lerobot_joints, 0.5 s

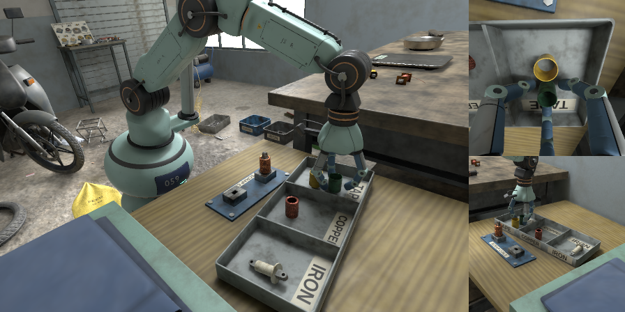R joints -10 37 69 -2 64 -57, 581 105 29, -1 -1 -100, 37 93 -1, 43, tips 0 -29 146, 25 15 147, -26 15 146. Torso joints 157. Base. Camera 805 -426 407, -64 61 -48, 72 69 -8
{"j1.pos": -10.3, "j2.pos": 36.8, "j3.pos": 68.6, "j4.pos": -2.5, "j5.pos": 64.1, "j6.pos": -57.4, "grip.pos": 30, "thumb_x.pos": 0.0, "thumb_y.pos": -29.0, "thumb_z.pos": 146.3, "index_x.pos": 25.2, "index_y.pos": 15.0, "index_z.pos": 146.6, "middle_x.pos": -25.8, "middle_y.pos": 15.2, "middle_z.pos": 146.1, "t1.pos": 156.5, "forward.pos": 0.0, "left.pos": 0.0, "turn_left.pos": 0.0}

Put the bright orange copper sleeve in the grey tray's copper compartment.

{"j1.pos": -10.2, "j2.pos": 32.2, "j3.pos": 68.1, "j4.pos": -2.4, "j5.pos": 69.1, "j6.pos": -56.6, "grip.pos": 30, "thumb_x.pos": 0.0, "thumb_y.pos": -30.0, "thumb_z.pos": 146.0, "index_x.pos": 25.5, "index_y.pos": 14.2, "index_z.pos": 146.9, "middle_x.pos": -25.0, "middle_y.pos": 14.9, "middle_z.pos": 147.3, "t1.pos": 156.6, "forward.pos": -0.1, "left.pos": 0.0, "turn_left.pos": 0.0}
